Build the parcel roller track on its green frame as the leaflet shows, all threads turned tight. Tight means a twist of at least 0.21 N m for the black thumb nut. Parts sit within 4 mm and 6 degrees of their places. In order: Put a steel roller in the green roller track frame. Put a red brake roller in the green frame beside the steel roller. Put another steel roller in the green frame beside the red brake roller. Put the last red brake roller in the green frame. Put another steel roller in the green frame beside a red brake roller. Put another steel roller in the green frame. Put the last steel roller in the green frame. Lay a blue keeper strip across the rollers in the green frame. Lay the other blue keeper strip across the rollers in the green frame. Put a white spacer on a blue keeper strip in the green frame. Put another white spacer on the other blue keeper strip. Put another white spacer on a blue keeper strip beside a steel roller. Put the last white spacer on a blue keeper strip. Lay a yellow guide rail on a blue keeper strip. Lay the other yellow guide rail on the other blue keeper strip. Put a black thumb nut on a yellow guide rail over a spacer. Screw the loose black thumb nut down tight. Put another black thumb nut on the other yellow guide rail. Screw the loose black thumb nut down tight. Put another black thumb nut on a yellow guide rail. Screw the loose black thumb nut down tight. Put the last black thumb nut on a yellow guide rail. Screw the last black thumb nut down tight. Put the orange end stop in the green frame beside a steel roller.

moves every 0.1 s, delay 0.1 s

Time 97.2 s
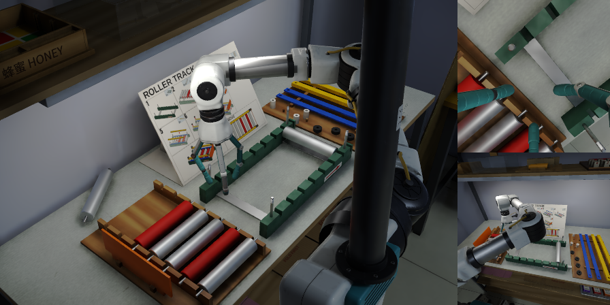C537 R490723502511599495591488461061t500463700i532519699m468518700e573646515

R437508458500520499500
R439512466500515499500e438501488
R444514473500511500500
R455513480500508500500
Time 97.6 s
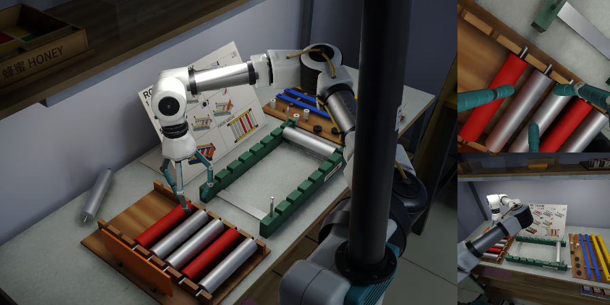C537 R469726489512599492580486442061t500463700i532519699m468518700e550645513

R465513485500505501500
R476514491500503501500
R485515495
R493511498
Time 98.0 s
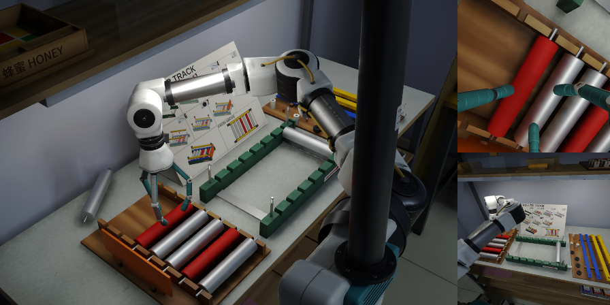C537 R457731485511599491576486437061t500463700i532519699m468518700e537647509

hold
hold
hold
hold
hold
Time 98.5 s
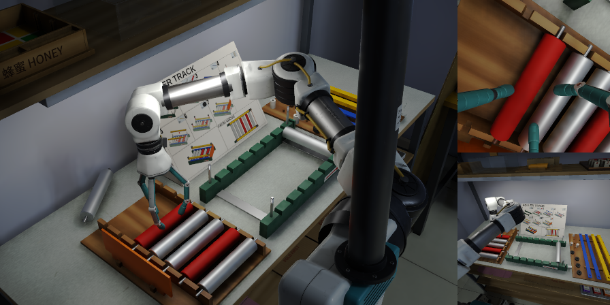C537 R456733485511599491576486437061t500463700i532519699m468518700e535649509

hold
R500499499
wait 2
R500506499t500502500i499499500m502499500
R500513500500501499500t500511498i487493498m513492497
R500519500t500502500i499499500m502499500
R500521500i501501501
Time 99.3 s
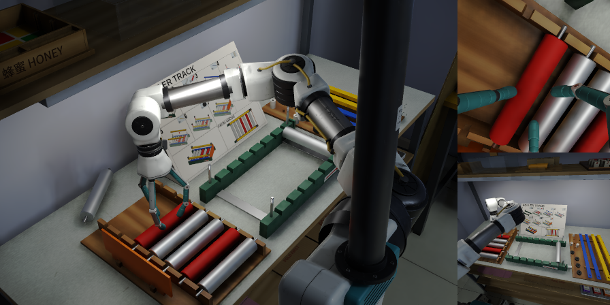C537 R456736485511599491576486437046t500470699i525515698m476514698e535650509

R500519499t500496501
R501516498
R500510498
hold
